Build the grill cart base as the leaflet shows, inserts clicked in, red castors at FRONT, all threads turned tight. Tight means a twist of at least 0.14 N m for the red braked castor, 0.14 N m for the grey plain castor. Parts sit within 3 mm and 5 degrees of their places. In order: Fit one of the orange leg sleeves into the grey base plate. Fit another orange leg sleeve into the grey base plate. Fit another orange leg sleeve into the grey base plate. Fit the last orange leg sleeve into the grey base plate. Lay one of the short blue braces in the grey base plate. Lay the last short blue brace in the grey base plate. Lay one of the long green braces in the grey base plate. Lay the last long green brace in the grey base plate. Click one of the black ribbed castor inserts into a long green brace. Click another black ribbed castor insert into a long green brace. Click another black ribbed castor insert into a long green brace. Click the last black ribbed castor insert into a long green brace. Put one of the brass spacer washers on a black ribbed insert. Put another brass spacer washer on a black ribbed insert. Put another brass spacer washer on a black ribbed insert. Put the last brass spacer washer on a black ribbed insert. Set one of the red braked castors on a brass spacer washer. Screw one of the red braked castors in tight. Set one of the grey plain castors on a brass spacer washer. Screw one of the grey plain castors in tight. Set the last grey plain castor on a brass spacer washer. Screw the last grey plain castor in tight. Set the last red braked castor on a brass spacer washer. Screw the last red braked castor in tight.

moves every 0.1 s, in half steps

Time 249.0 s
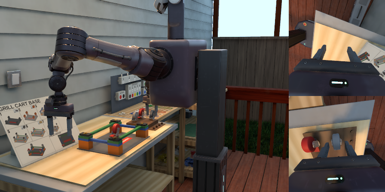C510 R512624748501600499589499454052e561520703 L413594551500600500403500522070e444500488

R502526496500500500473
R502510496
R502504496
hold
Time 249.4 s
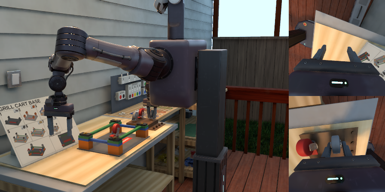C510 R512627748500600499589499455029e560522703 L413594550500600500403500522070e444500487

R500498498
hold
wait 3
R500474498
R498448496
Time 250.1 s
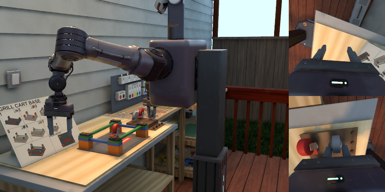C510 R511625748500600499589499455029e561521703 L413594551500600500402500522070e444500487

R488436477
R473438456
R454456437
R443480422
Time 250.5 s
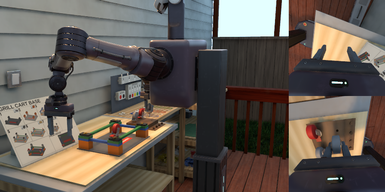C510 R505613740500600500589500454029e564518703 L413594550500600500403500522070e444500487

R438490416
R438492416e464490502
R440490416
R440488416
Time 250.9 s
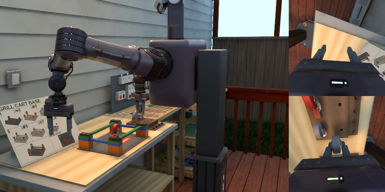C510 R491611721501600500589499455029e558517703 L413594551500600500403500522070e444500488

R440490416500498500500
R440492416
R440490416
R439490418e436492494
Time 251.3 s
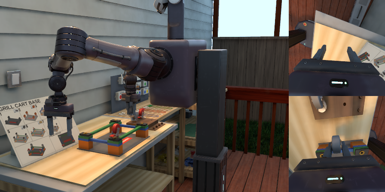C510 R477609703501600500589499455029e547517703 L413594550500600500403500522070e444500487

R441490418e431488489
R439490418e423484483
R440490416502500502500e419482477
R439490418e422486473
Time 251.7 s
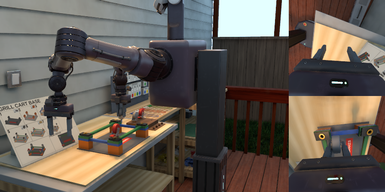C510 R463608684500600500589500455029e531513699 L413594550500600500403500522070e444500487

R439490418e422492469
R439490418e417486458
R441490418e419486452
R439490420500498500500e423494449
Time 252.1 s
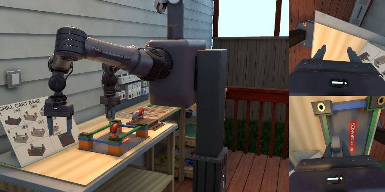C510 R451607668500600501589500455029e514510691 L413594550500600500403500522070e444500487

R439490420e424504443
R441490418e426496435
R441490418e431486427
R441490420e437490424
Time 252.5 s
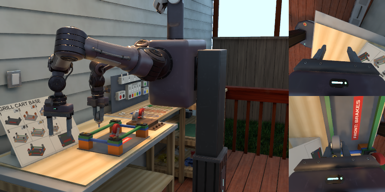C510 R435605648501600500590500456029e498509677 L413594550500600500403500522070e444500487

R443490422
R447492426
R461498447
R480502471
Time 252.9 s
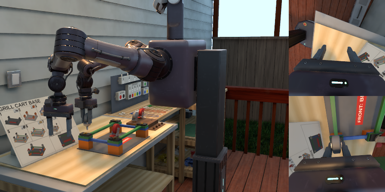C510 R424603633501600500590500456029e487510661 L412594550500600500402500522070e444500487

R493504487
R498502494
hold
hold
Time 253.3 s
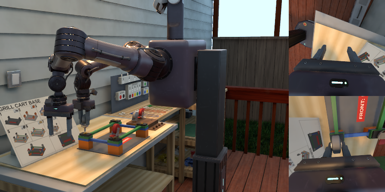C510 R422605630500600500590500456029e486511659 L413594550500600500403500522070e444500487

hold
hold
hold
R506498504
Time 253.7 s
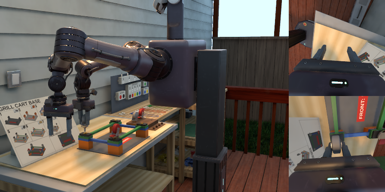C510 R422605630500600500590500456029e486511659 L413594550500600500402500522070e444500487

hold
hold
R504498502
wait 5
R506500500500496502500
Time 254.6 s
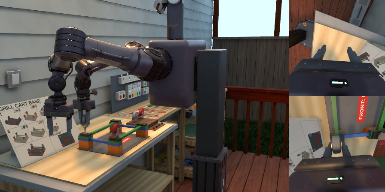C510 R422605630500600500590500456029e486511659 L413594550500600500402500522070e444500487

R506502500500494502500
R506506500
R504508500
R504512500
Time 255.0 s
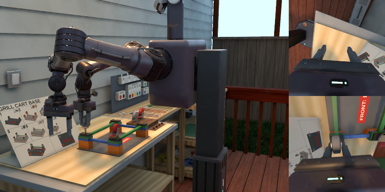C510 R422606630500600500591500458029e486512660 L413594550500600500403500522070e444500487

R504514500
R504516500
R504518500
R504512500
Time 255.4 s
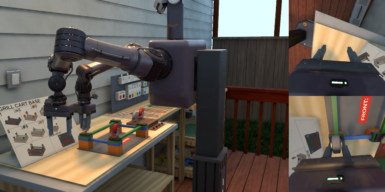C510 R422610630500600500591500458029e486514660 L413594550500600500402500522070e444500487

R504506502
R504500500500500500500
hold
hold
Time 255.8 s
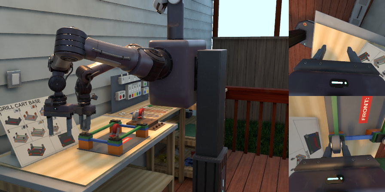C510 R422611630500600500591500458029e486514659 L413594550500600500403500522070e444500487

R504500500500538500500
R504500500500578500500
R504500502500590500500e498516496
R504502500500584500513e494504496
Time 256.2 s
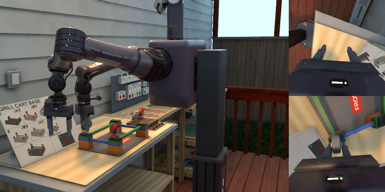C510 R422611630500600500563500422029e486517660 L412594550500600500403500522070e444500487

R504502500500552500500
R504502500500518500500
hold
R506494502500500500516
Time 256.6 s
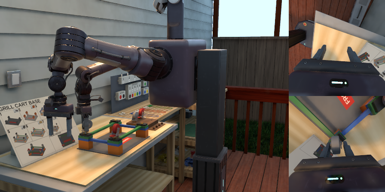C510 R422612630500600500543500410042e486518660 L413594550500600500402500522070e444500487

R518476505e505478508
R530460506500498502500e513456519
R536460506500484500500
R540468505500470500500
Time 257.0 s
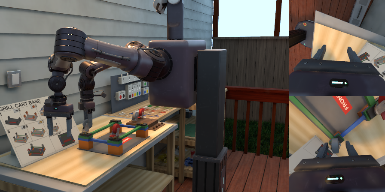C510 R427605631500600500547500412058e489510665 L413594550500600500403500522070e444500487

R551484489500466500500
R558494470500466500500
R542498449498466500500
R514498439498466498500
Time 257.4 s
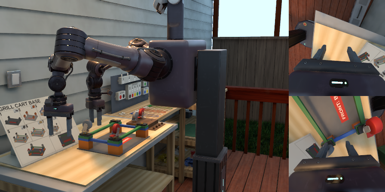C510 R436603627499600500566501425058e492507668 L413594550500600500403500522070e444500487

R482500443500464498500
R457500459500464500500
R443500490500466500500e474496442
R438498522500468500500e481496453
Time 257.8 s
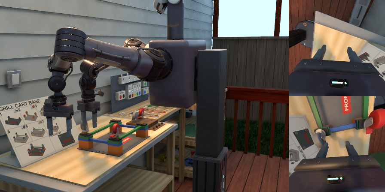C510 R429603616501600500586499449058e485507656 L412594550500600500402500522070e444500487

R448496551500478502500e491504479
R468496566500490502500e500512504
R499498572500496502500e508504525
R528500568
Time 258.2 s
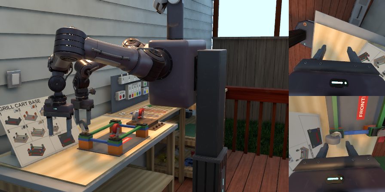C510 R420603627500600500591500458058e486507657 L412594550500600500403500522070e444500488

R553498550
R570498525
R573498493
R564498466
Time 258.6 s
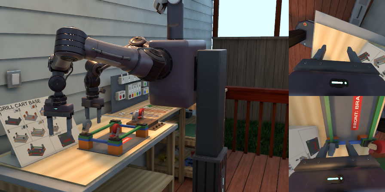C510 R432603636499600500591501458058e494505671 L413594550500600500403500522070e444500487

R542498443
R515500431500500498500
R483500431e464504443
R458500443
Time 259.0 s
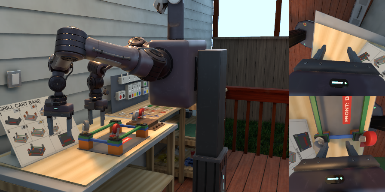C510 R437603621500600500591500458058e490505665 L413594550500600500403500522070e444500487

R438498472
R434498502
R441498536
R458498557
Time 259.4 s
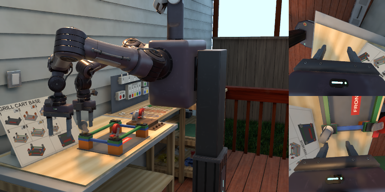C510 R423603620501600500591499459058e485507654 L412594550500600500402500522070e444500487

R489498569
R517498571
R546498557e528486554
R566498534
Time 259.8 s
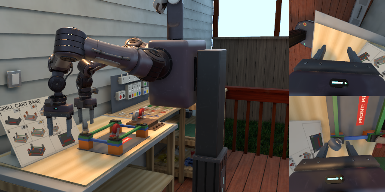C510 R425603634500600500591500459058e489506663 L412594550500600500403500522070e444500487

R572498503
R568498472
R550498447
R525498431
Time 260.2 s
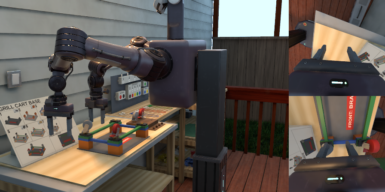C510 R438603630500600500591500458058e494505671 L413594550500600500403500522070e444500487

R493500431
R466500442500496500500e464504439
R446500468500482500500
R436498500498470500500
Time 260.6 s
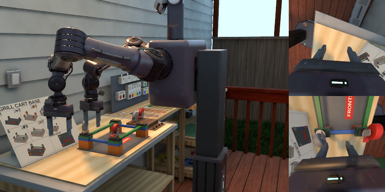C510 R432603618500600500593500464058e487505659 L412594550500600500402500522070e444500487

R440498534498466500500
R454498561500466502500
R483498575500466502500
R513498579500466502500
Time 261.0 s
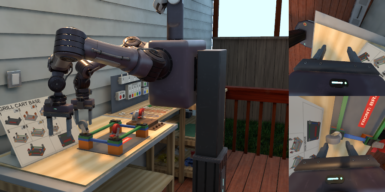C510 R421603626500600500599500486058e486505657 L412594550500600500402500522070e444500488

R528498564500466502500
R527496542500468500500e515482521
R519498519500480500500
hold
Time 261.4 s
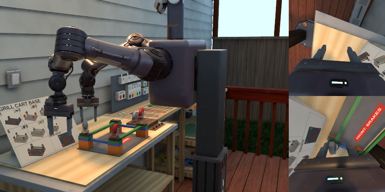C510 R426603639500600499599500512058e490501664 L413594550500600500403500522070e444500487

hold
hold
R493512480
R485528459
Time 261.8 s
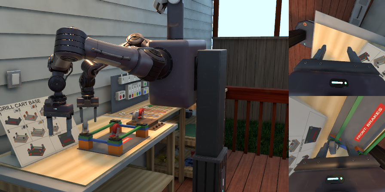C510 R425604637500600499599500512058e489502662 L413594550500600500402500522070e444500487

R485538459
R490538469502500500465
R497524486502502500500
R502506498500504500500
